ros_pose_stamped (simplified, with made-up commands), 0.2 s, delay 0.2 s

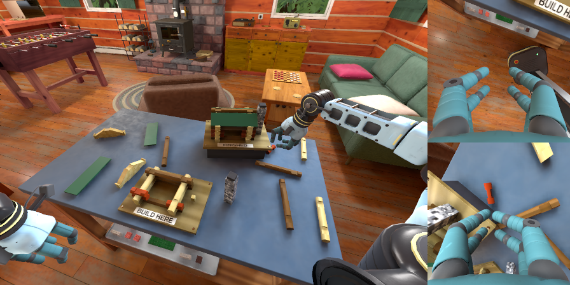R 491 -481 109, 28 6 -96, -94 -20 -28, 2, tips 19 -20 132, 19 -2 124, -19 0 126, -19 -29 133. L 381 243 140, 0 0 -100, -37 -93 0, 31, tips 18 24 131, 19 -23 131, -19 -24 131, -19 24 131. Base. Head -23 42. Camera 130 -34 572, 68 -29 -67, -39 -92 0
right_pose: {position: {x: 0.4911, y: -0.4811, z: 0.1089}, orientation: {x: -0.771, y: 0.621, z: -0.090, w: 0.111}}
right_gripper: {position: 0.0020}
right_thumb: {thumb_x: 0.0186, thumb_y: -0.0203, thumb_z: 0.1317}
right_index: {index_x: 0.0186, index_y: -0.0021, index_z: 0.1238}
right_middle: {middle_x: -0.0186, middle_y: 0.0002, middle_z: 0.1259}
right_ring: {ring_x: -0.0186, ring_y: -0.0286, ring_z: 0.1332}
left_pose: {position: {x: 0.3810, y: 0.2426, z: 0.1398}, orientation: {x: -0.982, y: 0.190, z: -0.001, w: 0.000}}
left_gripper: {position: 0.0312}
left_thumb: {thumb_x: 0.0185, thumb_y: 0.0239, thumb_z: 0.1313}
left_index: {index_x: 0.0186, index_y: -0.0235, index_z: 0.1310}
left_middle: {middle_x: -0.0186, middle_y: -0.0239, middle_z: 0.1309}
left_ring: {ring_x: -0.0186, ring_y: 0.0237, ring_z: 0.1306}
base: {forward: 0.0000, left: 0.0000, turn_left: 0.000}
head: {pan: -0.401, tilt: 0.732}

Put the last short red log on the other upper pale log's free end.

right_pose: {position: {x: 0.5049, y: -0.4927, z: 0.1094}, orientation: {x: -0.768, y: 0.629, z: -0.077, w: 0.094}}
right_gripper: {position: 0.0259}
right_thumb: {thumb_x: 0.0187, thumb_y: -0.0233, thumb_z: 0.1307}
right_index: {index_x: 0.0186, index_y: 0.0239, index_z: 0.1308}
right_middle: {middle_x: -0.0186, middle_y: 0.0232, middle_z: 0.1309}
right_ring: {ring_x: -0.0186, ring_y: -0.0236, ring_z: 0.1312}
left_pose: {position: {x: 0.3807, y: 0.2427, z: 0.1399}, orientation: {x: -0.982, y: 0.190, z: -0.001, w: 0.000}}
left_gripper: {position: 0.0314}
left_thumb: {thumb_x: 0.0185, thumb_y: 0.0240, thumb_z: 0.1309}
left_index: {index_x: 0.0186, index_y: -0.0238, index_z: 0.1306}
left_middle: {middle_x: -0.0186, middle_y: -0.0236, middle_z: 0.1308}
left_ring: {ring_x: -0.0186, ring_y: 0.0246, ring_z: 0.1306}
base: {forward: 0.0001, left: -0.0002, turn_left: 0.000}
